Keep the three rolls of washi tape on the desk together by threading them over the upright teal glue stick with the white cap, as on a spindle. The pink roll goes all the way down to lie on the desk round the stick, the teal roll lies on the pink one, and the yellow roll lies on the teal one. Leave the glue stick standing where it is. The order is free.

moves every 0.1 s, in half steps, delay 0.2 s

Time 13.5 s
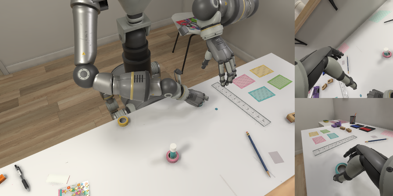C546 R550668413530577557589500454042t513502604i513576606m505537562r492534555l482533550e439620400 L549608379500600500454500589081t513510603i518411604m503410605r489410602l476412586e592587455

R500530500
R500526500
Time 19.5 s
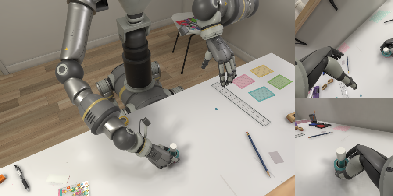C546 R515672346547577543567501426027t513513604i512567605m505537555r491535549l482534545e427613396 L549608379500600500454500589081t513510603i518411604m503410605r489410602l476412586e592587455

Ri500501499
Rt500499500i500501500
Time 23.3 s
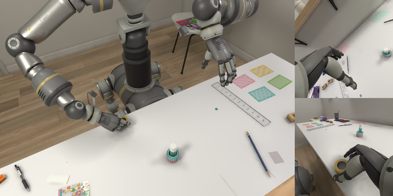C546 R466674389537576553583500444042t513502605i512576605m505537562r492534555l482533550e381597418 L549608379500600500454500589081t513510603i518411604m503410605r489410602l476412586e592587454

hold
hold
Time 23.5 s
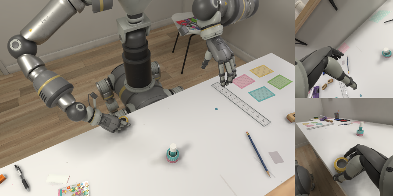C546 R466676389537576554583500444042t513502605i512576605m505537562r492534555l482533550e382598418 L549608379500600500454500589081t513510603i518411604m503410605r489410602l476412586e593587454

Rt499501500i500497500
Rt499504500i500494500
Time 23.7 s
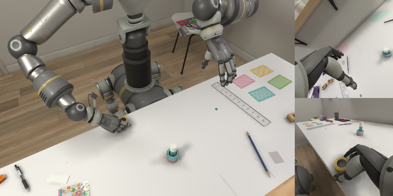C546 R466676389537576553583500444042t513502605i512576605m505537562r492534555l482533550e382599418 L549608379500600500454500589081t513510603i518411604m503410605r489410602l476412586e593587454

Rt499508500i500491500
Rt500510500i500489500
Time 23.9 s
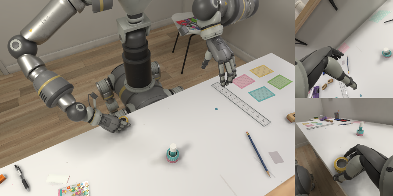C546 R466676389536576553583500444042t513502605i512576605m505537562r492534555l482533550e382599418 L549608379500600500454500589081t513510603i518411604m503410605r489410602l476412586e593587454

R500502500t501500500i500498500
Rt500504500i500496500r500500499l500500499
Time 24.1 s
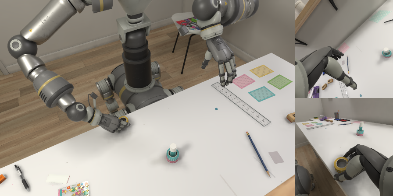C546 R466676389536576553583500444037t512504605i513570605m505537562r492534555l482533550e382599418 L549608379500600500454500589081t513510603i518411604m503410605r489410602l476412586e593587454

Rt500509500i500493500m500500497r500500497l500500498
Rt500512500i500491500l501500498
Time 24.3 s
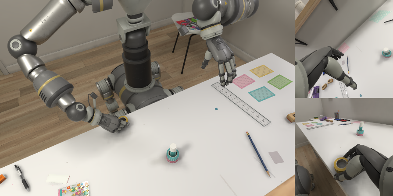C546 R465676389536576553583500444035t513505605i513567605m505537562r492534555l482533550e382599418 L549608379500600500454500589081t513510603i518411604m503410605r489410602l476412586e593587454

R500498498l501500498
R506486494i500495499m500500497r500500498l501500498
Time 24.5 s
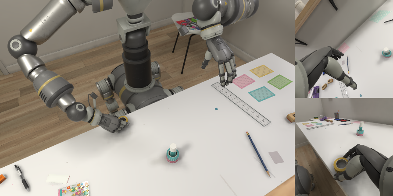C546 R466676389537576553583500444034t513505605i513567605m505537561r492534554l482533549e382599418 L549608379500600500454500589081t513510603i518411604m503410605r489410602l476412586e593587454

R515470485r500500498
R533462474t500513498i501487497m500500497r500500498l500500498
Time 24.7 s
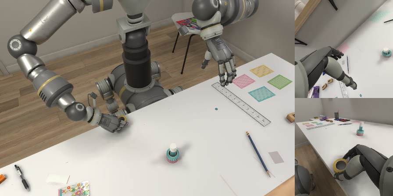C546 R466676389537576553583500444028t513508605i513562605m505537559r492534553l483533548e382598418 L549608379500600500454500589081t513510603i518411604m503410605r489410602l476412586e592587454

R550460459500502500500t501512498m500500497r500500498l500500498e524500469
R563462444500504500500r500500498e536508462
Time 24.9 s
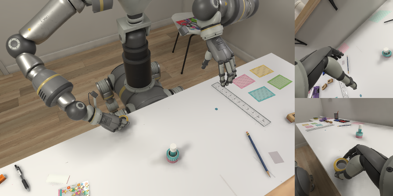C546 R468672387536576553583500444027t513510605i513563605m505537557r492534551l483533547e382597417 L549608379500600500454500589081t513510603i518411604m503410605r489410602l476412586e593587454

R568464438500506500500t501508499i502491498m500500498r500500498l500501498
R570466438500506500500t500505500i501495500m500501499r499501499l500501499
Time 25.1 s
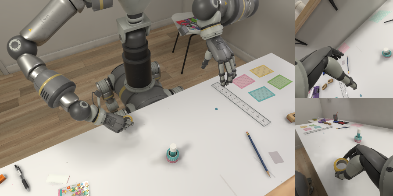C546 R472668384537576553582500443026t513511605i512562605m505537556r492534550l482533546e384597414 L549608379500600500454500589081t513510603i518411604m503410605r489410602l476412586e592587455

R570466438500508500500m500501500
R572466438500508500500m500500501r499502500
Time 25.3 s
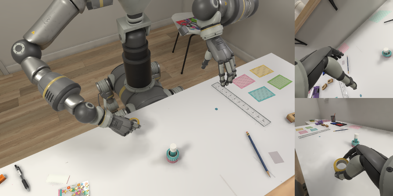C546 R482664375538576552581500441027t513510604i513562605m505537554r492534549l482534544e389599410 L549608379500600500454500589081t513510603i518411604m503410605r489410602l476412586e592587455

R572466438500508502500i500494499r500501501l500500501
R570468438498508502500
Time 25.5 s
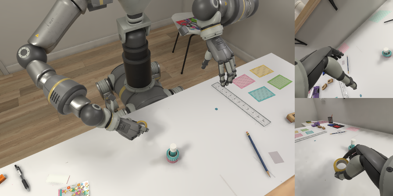C546 R490660368540576551579500439028t513510605i513563606m505538554r492534549l482534544e395601406 L549608379500600500454500589081t513510603i518411604m503410605r489410602l476412586e592587455

R570472438498506500500e566504460
R567482442500504500500
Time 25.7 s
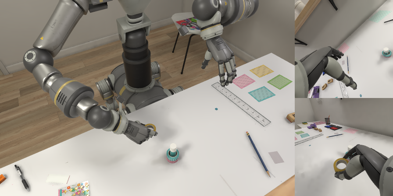C546 R498656361541577550577501436028t513510605i513562605m505537555r492535549l482534545e401603401 L549608379500600500454500589081t513510603i518411604m503410605r489410602l476412586e592587455

R561492446500504500500
R548500459
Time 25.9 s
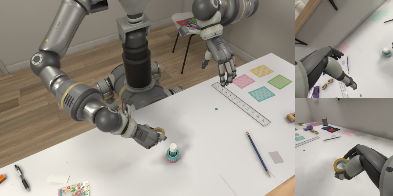C546 R504654356541577549576500435028t513509605i512562605m505537555r492535550l482534545e409603397 L549608379500600500454500589081t513510603i518411604m503410605r489410602l476412586e592587455

R530504472
R515504487
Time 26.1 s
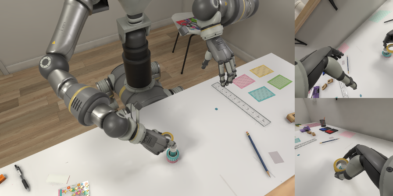C546 R511653350542576549575501434028t513509605i512562605m505537555r492535550l482534545e417604393 L549609379500600500454500589081t513510603i518411604m503410605r489410602l476412586e592587454

hold
hold
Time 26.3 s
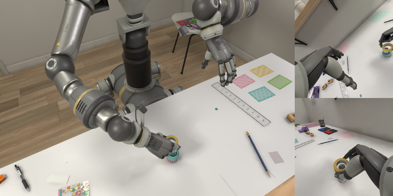C546 R515653346542577549575501434028t513509605i512562605m505537555r492535550l482534545e422605392 L549608379500600500454500589081t513510603i518411604m503410605r489410602l476412586e592587454

hold
hold
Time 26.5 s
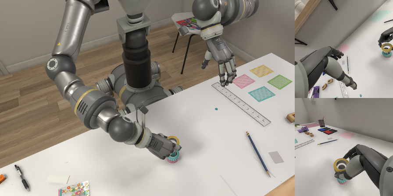C546 R515653346542577548575500434028t513509605i512562605m505537555r492535550l482534545e423605392 L549608379500600500454500589081t513510603i518411604m503410605r489410602l476412586e592587454

R502506498
R506514496
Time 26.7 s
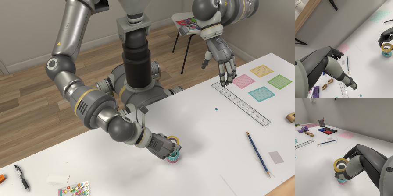C546 R515653346542577548575500434028t513509605i512562605m505537555r492535550l482534545e423605392 L549608379500600500454500589081t513510603i518411604m503410605r489410602l476412586e592587455

R506520498
R502524500
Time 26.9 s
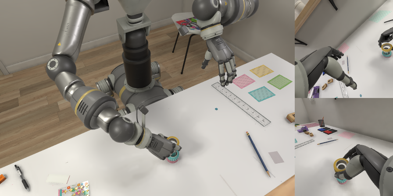C546 R515654345542577548575500434028t513509605i512562605m505537555r492535550l482534545e424606392 L549608379500600500454500589081t513510603i518411604m503410605r489410602l476412586e592587455

R500530500
R500538500
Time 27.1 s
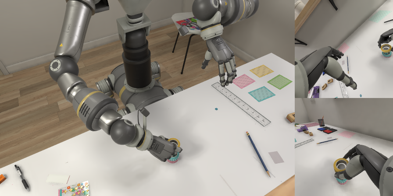C546 R516657345542577548575500434028t513509605i512562605m505537555r492535550l482534545e425607392 L549609379500600500454500589081t513510603i518411604m503410605r489410602l476412586e592587454

R500540500
R500538500
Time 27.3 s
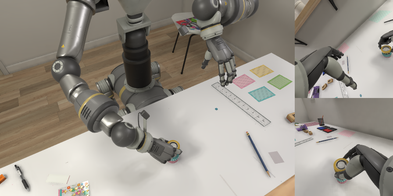C546 R516659345542577548575500434028t513509605i512562605m505537555r492535550l482534545e427608393 L549608379500600500454500589081t513510603i518411604m503410605r489410602l476412586e592587455

R500530500
R500520502
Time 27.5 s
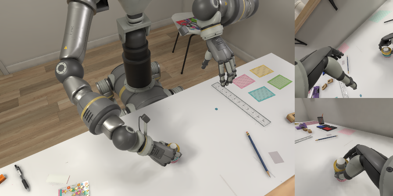C546 R516665345542577548575500434028t513509605i512562605m505537555r492535550l482534545e429610394 L549608379500600500454500589081t513510603i518411604m503410605r489410602l476412586e592587454

R500510500
hold
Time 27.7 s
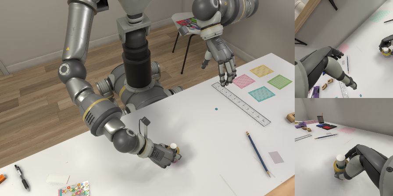C546 R516668345542577548575500434028t513509605i512562605m505537555r492535550l482534545e430612394 L549608379500600500454500589081t513510603i518411604m503410605r489410602l476412586e592587454

hold
Rt501505500i501496500m500500501
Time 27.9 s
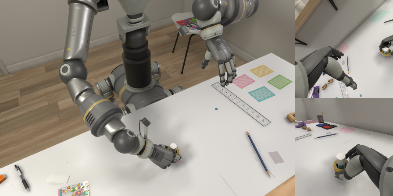C546 R516668345542577548575500434028t513509605i512562605m505537555r492535550l482534545e431612395 L549608379500600500454500589081t513510603i518411604m503410605r489410602l476412586e592587454

Rt500502500i500499500
Rt500499500i500501500m500500499
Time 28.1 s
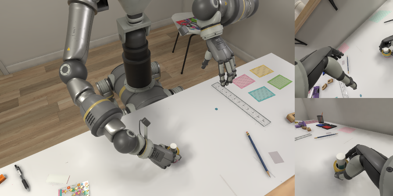C546 R516668345542577548575500434028t513509605i512562605m505537555r492535550l482534545e431612395 L549608379500600500454500589081t513510603i518411604m503410605r489410602l476412586e592587455

Rm500500499
Rt500499500i500501500
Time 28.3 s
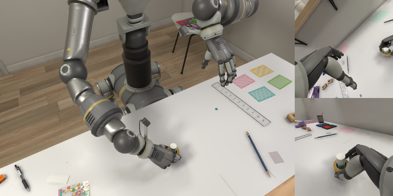C546 R516668345542577548575500434028t513509605i513563606m505537556r492535550l482534545e431612395 L549608379500600500454500589081t513510603i518411604m503410605r489410602l476412586e592587455

Rt500499500i500501500
Rt500497500i500503500
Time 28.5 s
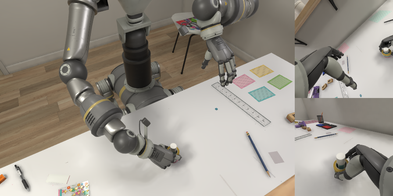C546 R516669345542577548575500434030t513508605i512563605m505537555r492535550l482534545e431612395 L549608379500600500454500589081t513510603i518411604m503410605r489410602l476412586e592587454

Rt500494500i500508500m500500502r500500502l500500501
Rt500492500i500511500m500500505r500499504l500500502
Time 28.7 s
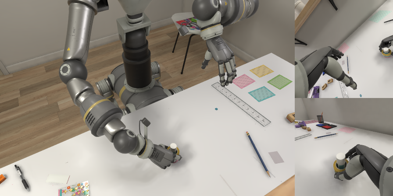C546 R516669345542577548575500434030t513508605i512564605m505537555r492535550l482534545e431612395 L549608379500600500454500589081t513510603i518411604m503410605r489410602l476412586e592587454

Rt500495500i500509500m500500505l500500503
Rt500498500m500500505r500499503
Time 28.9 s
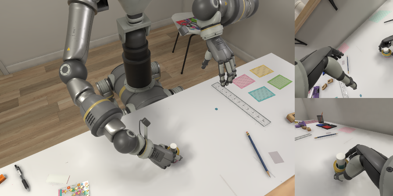C546 R516669345542577548575500434034t513505605i512567606m505537555r492535550l482534545e431612395 L549608379500600500454500589081t513510603i518411604m503410605r489410602l476412586e592587454

Rt500501500
R498498498t500502500m500500502r500500502l500500501
